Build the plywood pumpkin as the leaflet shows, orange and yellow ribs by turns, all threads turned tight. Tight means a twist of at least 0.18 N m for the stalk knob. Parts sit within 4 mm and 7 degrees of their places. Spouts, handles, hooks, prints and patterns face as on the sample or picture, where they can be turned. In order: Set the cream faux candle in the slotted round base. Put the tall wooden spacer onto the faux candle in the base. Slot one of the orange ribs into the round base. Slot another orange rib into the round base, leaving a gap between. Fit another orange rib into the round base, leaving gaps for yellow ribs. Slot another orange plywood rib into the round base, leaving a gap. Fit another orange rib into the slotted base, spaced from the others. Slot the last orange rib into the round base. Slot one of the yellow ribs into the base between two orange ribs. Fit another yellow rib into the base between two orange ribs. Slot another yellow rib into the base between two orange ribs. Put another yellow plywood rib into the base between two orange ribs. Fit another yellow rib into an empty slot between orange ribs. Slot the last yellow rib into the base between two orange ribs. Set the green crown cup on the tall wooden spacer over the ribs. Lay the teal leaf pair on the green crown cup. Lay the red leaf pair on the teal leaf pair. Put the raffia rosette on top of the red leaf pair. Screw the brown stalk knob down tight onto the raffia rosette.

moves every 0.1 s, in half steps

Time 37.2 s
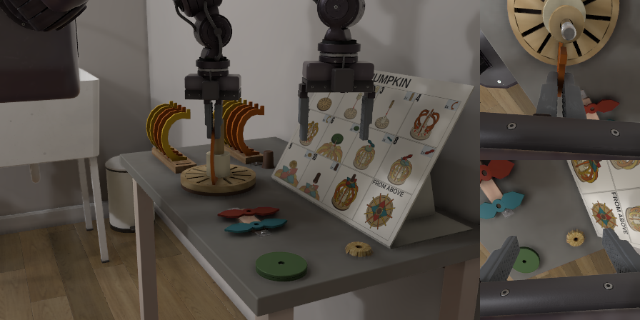C516 R540551471499600500600501507094e493459417 L485563521500600501600500491008e443458572

hold
hold
L496496502
L496482502
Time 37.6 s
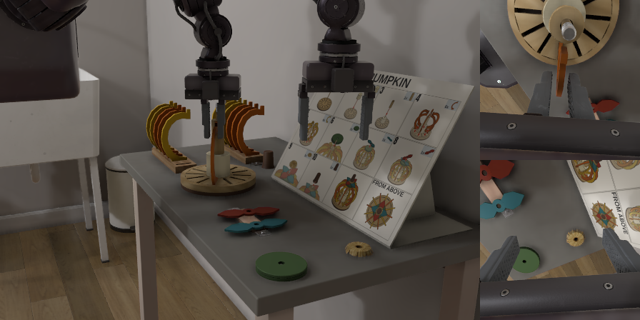C516 R540551471499600500600500507094e493459417 L485563521500600501600500491017e443458572

L497460500
L499426504e477460501
L501404514500506500500e465448504
L510418543500520500500e463456512
